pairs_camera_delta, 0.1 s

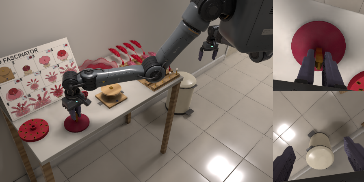R 496 -232 1717, -5 77 63, -97 10 -21, 94. L -292 118 1172, -6 77 63, -69 43 -59, 19. Base. Camera 1703, 5 -77 -63

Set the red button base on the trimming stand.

L: position x=+0 y=+0 z=+0 grip=-2 | base forward=+0 left=+0 turn_left=+0.0
